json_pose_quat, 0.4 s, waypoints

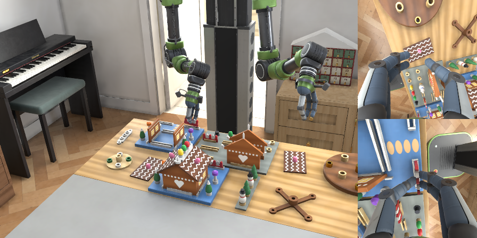R 379 -24 64, -5 -12 -99, -100 0 5, 1, tips 0 -9 145, 12 9 146, -12 9 147. L 449 489 204, 17 12 -98, 95 -29 12, 30, tips 0 24 145, 12 -23 146, -12 -24 147. Base. Camera 1863 635 951, -79 -39 -48, -41 91 -7
{"right": {"position": [0.379, -0.024, 0.064], "rotation": [0.061, 0.706, -0.705, 0.025], "gripper": 0.001, "thumb": [0.000, -0.009, 0.145], "index": [0.012, 0.009, 0.146], "middle": [-0.012, 0.009, 0.147]}, "left": {"position": [0.449, 0.489, 0.204], "rotation": [0.000, 0.796, 0.596, 0.104], "gripper": 0.030, "thumb": [0.000, 0.024, 0.145], "index": [0.012, -0.023, 0.146], "middle": [-0.012, -0.024, 0.147]}, "base": [0.000, 0.000, 0.000]}

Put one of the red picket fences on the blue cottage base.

{"right": {"position": [0.380, -0.021, 0.054], "rotation": [0.065, 0.707, -0.704, 0.013], "gripper": 0.000, "thumb": [0.000, 0.001, 0.140], "index": [0.012, 0.002, 0.143], "middle": [-0.012, 0.001, 0.143]}, "left": {"index": [0.012, -0.022, 0.146]}}
